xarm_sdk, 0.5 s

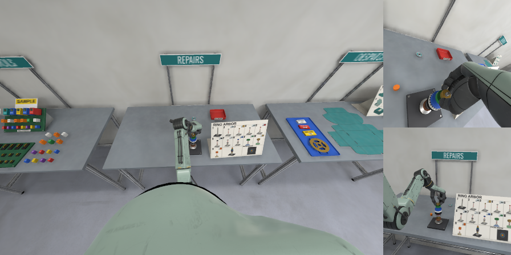R 624 -206 192, -1 0 -100, 47 -88 0, 20, tips 20 35 148, 31 73 150, 8 75 150, -14 50 70. Base. Head -18 51. Camera 102 -24 954, 60 -20 -78, -31 -95 0
arm.set_servo_cartesian([624.1, -206.4, 192.4, -179.8, 0.5, 28.1])
arm.set_gripper_position(150)
arm.move_thumb(20.2, 34.7, 148.5)
arm.move_index(30.9, 73.4, 149.7)
arm.move_middle(8.2, 75.0, 149.7)
arm.move_ring(-13.7, 49.5, 70.5)
base.move(0.0, 0.0, 0.0)
head.move(-18.1, 51.0)

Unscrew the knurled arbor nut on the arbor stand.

arm.set_servo_cartesian([624.0, -207.4, 192.3, -180.0, 0.1, 68.7])
arm.set_gripper_position(42)
arm.move_thumb(20.6, 49.3, 144.8)
arm.move_index(29.8, 67.5, 147.9)
arm.move_middle(8.1, 68.3, 146.8)
arm.move_ring(-13.7, 50.8, 67.5)
base.move(-0.1, 0.0, 0.0)
